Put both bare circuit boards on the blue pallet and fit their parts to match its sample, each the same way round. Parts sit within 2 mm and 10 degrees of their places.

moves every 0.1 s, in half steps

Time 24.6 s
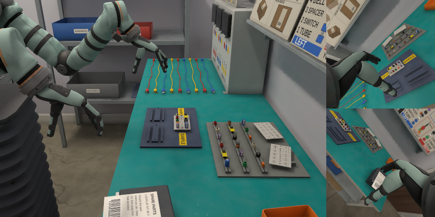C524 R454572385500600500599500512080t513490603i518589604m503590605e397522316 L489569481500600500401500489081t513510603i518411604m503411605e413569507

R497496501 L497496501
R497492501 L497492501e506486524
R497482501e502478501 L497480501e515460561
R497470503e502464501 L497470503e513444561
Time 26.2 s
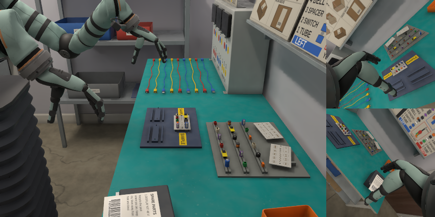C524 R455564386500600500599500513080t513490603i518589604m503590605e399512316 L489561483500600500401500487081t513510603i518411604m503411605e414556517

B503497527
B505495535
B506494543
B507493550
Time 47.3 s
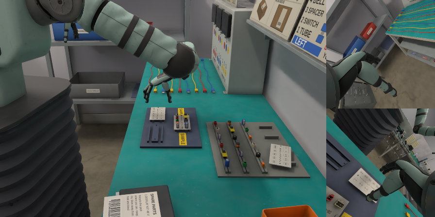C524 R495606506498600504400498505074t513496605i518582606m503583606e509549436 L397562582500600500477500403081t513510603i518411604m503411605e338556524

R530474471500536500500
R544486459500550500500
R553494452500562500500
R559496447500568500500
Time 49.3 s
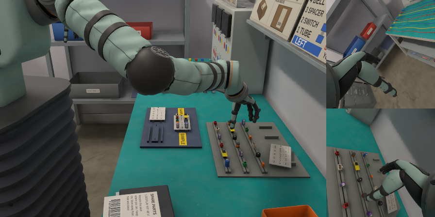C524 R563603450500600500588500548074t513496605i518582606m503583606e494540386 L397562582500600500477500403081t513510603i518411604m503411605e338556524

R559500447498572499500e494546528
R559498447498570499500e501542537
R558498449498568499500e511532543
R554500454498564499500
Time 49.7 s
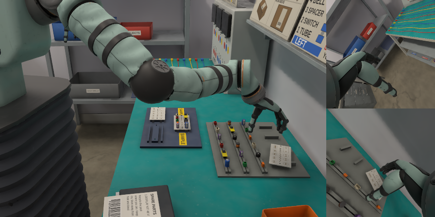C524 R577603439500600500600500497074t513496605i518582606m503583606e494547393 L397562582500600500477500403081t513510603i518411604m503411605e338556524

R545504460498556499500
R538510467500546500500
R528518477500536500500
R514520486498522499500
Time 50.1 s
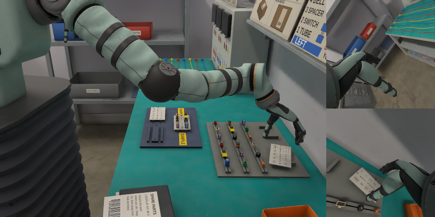C524 R585606432500600501594501465074t513496605i518582606m503583606e498551402 L397562582500600500477500403081t513510603i518411604m503411605e338556524

R504518495
R498512499498502499500
hold
R498498499
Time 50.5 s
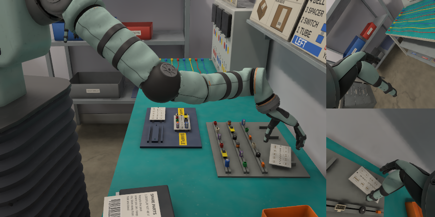C524 R585609432500600500593500463074t513496605i518582606m503583606e499552404 L397562582500600500477500403081t513510603i518411604m503411605e338556524

hold
hold
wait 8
R498504499
R497512501499500497500
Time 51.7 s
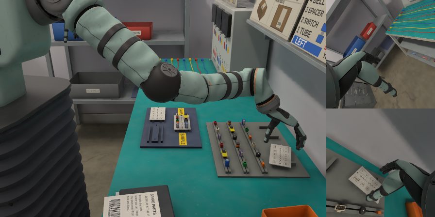C524 R586609432500600500593500463074t513496605i518582606m503583606e499552405 L397562582500600500477500403081t513510603i518411604m503411605e338556524

R497524501498500495500
R498530499498500495500
R498528499
R498524499501500498500
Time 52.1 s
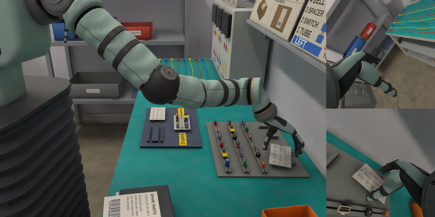C524 R586616432503600498593497463074t513496605i518582606m503583606e498555407 L397562582500600500477500403081t513510603i518411604m503411605e338556524

R498516499
R498510499
hold
hold
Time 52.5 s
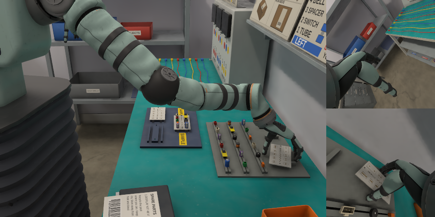C524 R586620432503600499593497463074t513496605i518582606m503583606e498555409 L397562582500600500477500403081t513510603i518411604m503411605e338556524

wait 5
Rt500505500i500496500m500495500
Rt500510500i500490500m500490500
Rt500511500i500490500m500489500
Rt500502500i500499500m500500499
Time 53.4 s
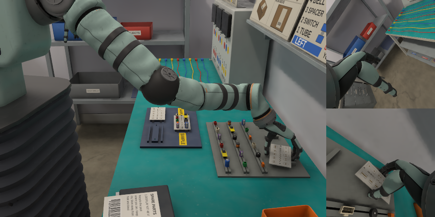C524 R586620432503600499593496463057t513504605i518574606m503574606e498555409 L397562582500600500477500403081t513510603i518411604m503411605e338556524

Rt500504500i500498500m500499500
hold
R496494499t500504500m500498500
R496488499t500504500i500497500m500498500
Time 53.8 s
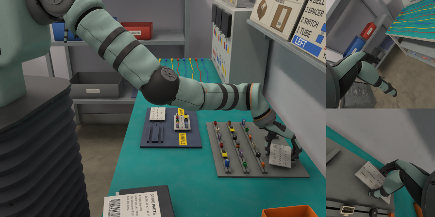C524 R586620432503600499593496463055t513506605i518574606m503574606e498555408 L397562582500600500477500403081t513510603i518411604m503411605e338556524

R498484499
R498484499
R498488499t500504500
hold
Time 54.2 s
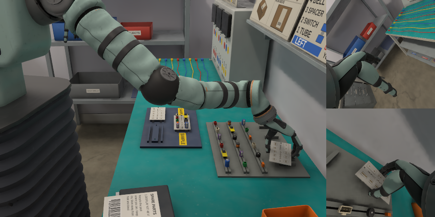C524 R586617432503600499593496463055t513506605i518573606m503574606e498555407 L397562582500600500477500403081t513510603i518411604m503411605e338556524

hold
hold
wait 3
R498486499
R496474500
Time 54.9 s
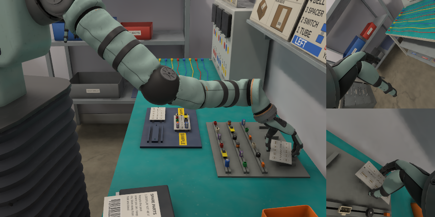C524 R586616432503600499593496464055t513506605i518573606m503574606e498555407 L397562582500600500477500403081t513510603i518411604m503411605e338556524

R489462502
R476456506500498500500
R456460515500496500500e481498465
R434472526500494500500
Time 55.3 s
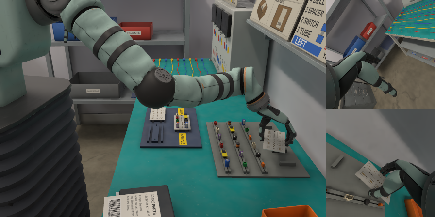C524 R579608435504600498594496465055t513506605i518573606m503574606e495554401 L397562582500600500477500403081t513510603i518411604m503411605e338556524

R414486534499490502500
R402494538499488502500
R399498541499490502500
R399498541499490502500e455522483
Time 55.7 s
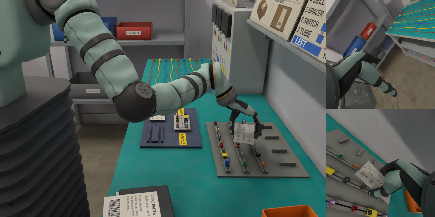C524 R558607443504600498596496473055t513506605i518573606m503574606e485559395 L397562582500600500477500403081t513510603i518411604m503411605e338556524

R397498540499488502500e456520485
R397500540499490502500e454524491
R398500542499490502500e453526499
R398498542499488502500e454526504
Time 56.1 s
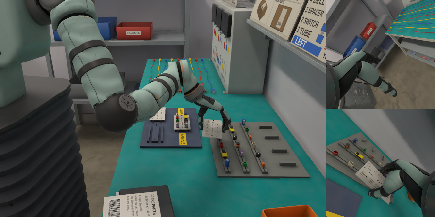C524 R538607451504600497598496480055t513506605i518573606m503574606e475564392 L397562582500600500477500403081t513510603i518411604m503411605e338556524

R396498542499488502500e453526506
R397500540499490502500e451526509
R397498540501490503500e452526514
R399498541499490502500e453526516
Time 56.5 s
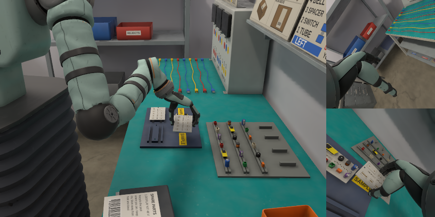C524 R516607460503600497599496488055t513506605i518573606m503574606e464570394 L397562582500600500477500403081t513510603i518411604m503411605e338556524

R406502539499490502500e456524520
R416504536499490502500e461518517
R430512527499492502500e469512514
R447520521499494502500e480508507
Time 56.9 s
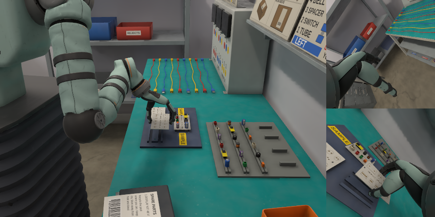C524 R496609468503600496600497496055t513506605i518573606m503574606e455574397 L396562582500600500477500403081t513510603i518411604m503411605e338556524

R468526511e492504503
R485528505
R496524500
R498516499
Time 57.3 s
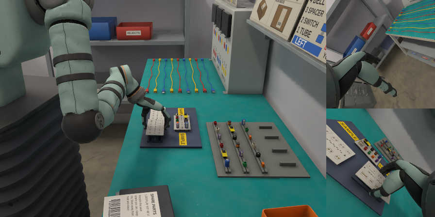C524 R493615469503600496600497497055t513506605i518573606m503574606e454574398 L396562582500600500477500403081t513510603i518411604m503411605e338556524

hold
hold
hold
R499498497
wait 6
R500498500
hold
hold
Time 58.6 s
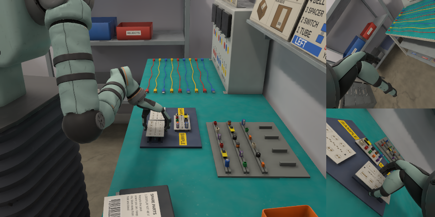C524 R493616469503600496600497497055t513506605i518573606m503574606e455574398 L397562582500600500477500403081t513510603i518411604m503411605e338556524

R499496497
hold
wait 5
R498502499
R497508501
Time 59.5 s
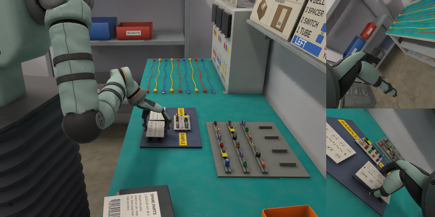C524 R493617469503600496600497497055t513506605i518573606m503574606e455574397 L396562582500600500477500403081t513510603i518411604m503411605e338556524

R497508501
R497504501
hold
R498500499
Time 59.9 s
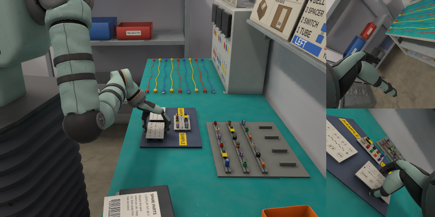C524 R493618470503600496600497497055t513506605i518573606m503574606e455574398 L397562582500600500477500403081t513510603i518411604m503411605e338556524

R499502497
R501502498
R500502500
R498502499
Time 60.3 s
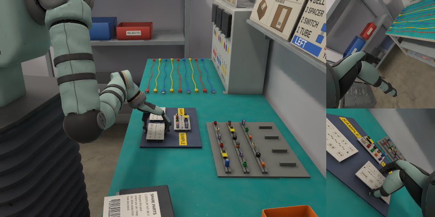C524 R493619470503600496600497497055t513506605i518573606m503574606e455574398 L396562582500600500477500403081t513510603i518411604m503411605e338556524

hold
R499500497
R499502497
hold
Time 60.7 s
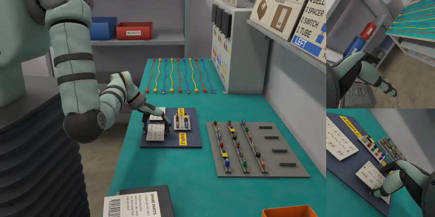C524 R493620470503600496600497497055t513506605i518573606m503574606e455574398 L396562582500600500477500403081t513510603i518411604m503411605e338556524

R498500499
R498498499
Rt501504500m500498499
hold
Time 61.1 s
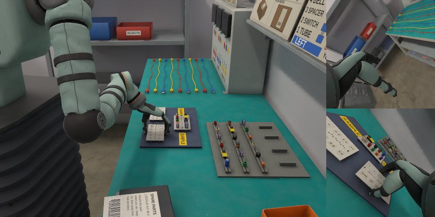C524 R493620470503600496600497497054t513506605i518573606m503574605e455574398 L396562582500600500477500403081t513510603i518411604m503411605e338556524

hold
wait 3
Rt500502500i500498500m500499500
Rt499500500i500500501m500500501
Rt500499500i500501500m500501500
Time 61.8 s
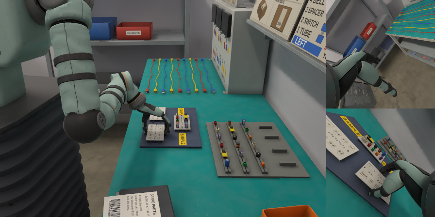C524 R493620470503600496600497497055t513506605i518573606m503574605e455574398 L396562582500600500477500403081t513510603i518411604m503411605e338556524

Rt500498500i500502500m500502500
Rt500497500i500503499m500503499
Rt500497500i500503500m500503500
Rt500490500i500508500m500508500
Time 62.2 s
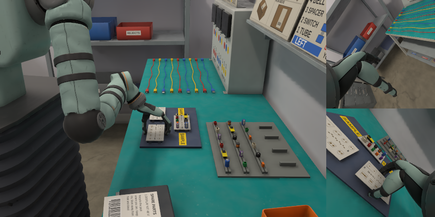C524 R493620470503600496600497497060t513504605i518577606m503577605e455574398 L396562582500600500477500403081t513510603i518411604m503411605e338556524

Rt500489499
Rt500490499
Rt500497499
Rt500501500
hold
